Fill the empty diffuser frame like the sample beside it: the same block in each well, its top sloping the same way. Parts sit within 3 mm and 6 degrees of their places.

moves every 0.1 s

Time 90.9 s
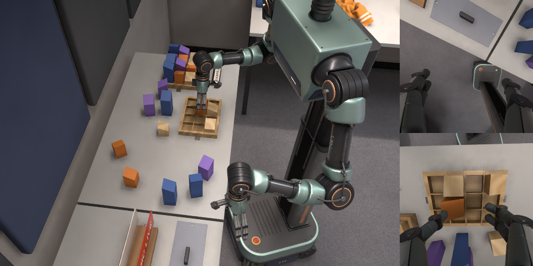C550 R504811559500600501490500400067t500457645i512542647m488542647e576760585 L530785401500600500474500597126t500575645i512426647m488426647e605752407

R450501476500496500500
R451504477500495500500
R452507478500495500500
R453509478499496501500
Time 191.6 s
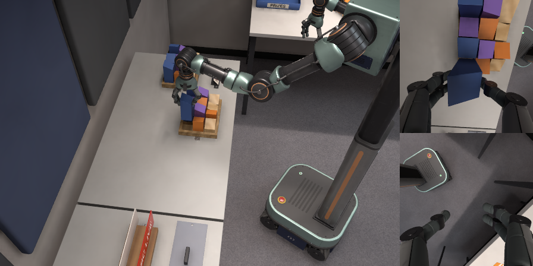C550 R644799663500600500450500587059t500461645i512537647m488538647e714753625 L487795542498600500599502487042t500529645i512471647m488470647e560738508

L501537499
L502532499
L501523499
L501512499
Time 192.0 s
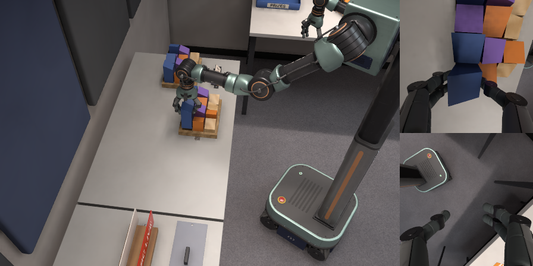C550 R644799663500600500450500587059t500461645i512537647m488538647e714753625 L487807542498600500599502487042t500529645i512471647m488470647e561738510

hold
hold
hold
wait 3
L500499499
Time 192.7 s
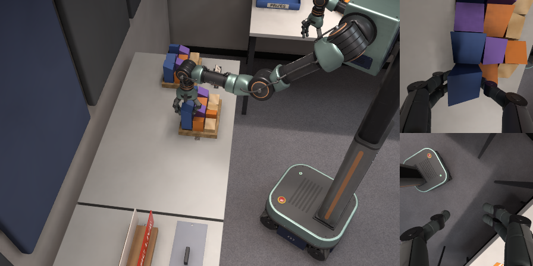C550 R644799663500600500450500587059t500461645i512537647m488538647e714753625 L487808542498600500599502487042t500529645i512471647m488471647e561738510

hold
hold
L501498499
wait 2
L502500500
L502503500
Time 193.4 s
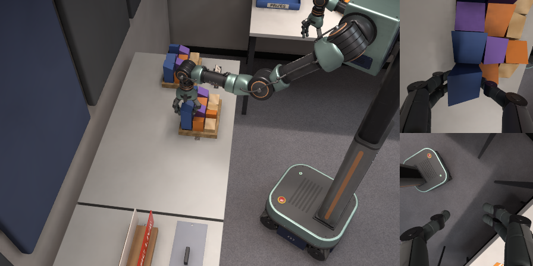C550 R644799663500600500450500587059t500461645i512537647m488538647e714753625 L487808542498600500599502487042t500529645i512471647m488471647e561738511

L502506500
L501508500
L501511500
L502509500
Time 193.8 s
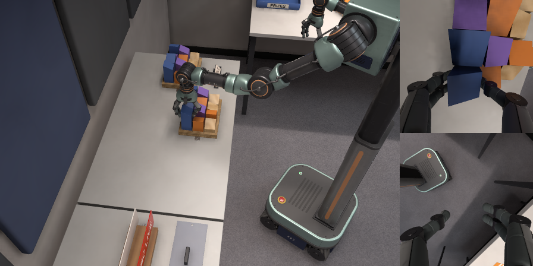C550 R644799663500600500450500587059t500461645i512537647m488538647e714753625 L487812542498600500599502487042t500529645i512471647m488471647e560737512

hold
L501499499
hold
hold
Lt500487497i500512497m500511497
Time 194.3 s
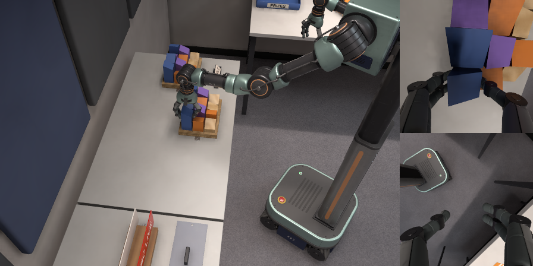C550 R644799663500600500450500587059t500461645i512537647m488538647e714753625 L487813542498600500599502487042t500529645i512471647m488471647e560737512

Lt500499500i500501500m500501500
Lt500501500i500498500m500499500
Lt500502500i500497500m500497500
Lt500503500i500496500m500496500
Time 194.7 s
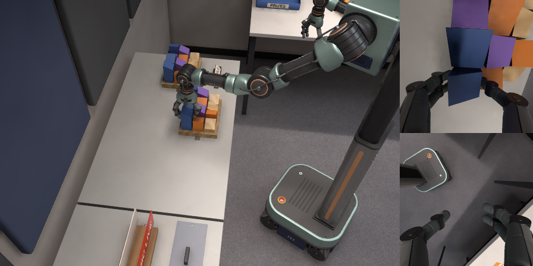C550 R644799663500600500450500587059t500461645i512537647m488538647e714753625 L487813542498600500599502487047t500532645i512468647m488468647e560737512

Lt500507500i500493500m500493500
hold
Li500496500
Li500499500m500499500
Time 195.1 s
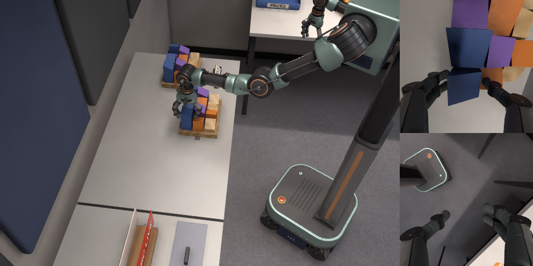C550 R644799663500600500450500587059t500461645i512537647m488538647e714753625 L487813542498600500599502487060t500539645i512462647m488462647e560737512

hold
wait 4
L501495499
L501489499
L502478499
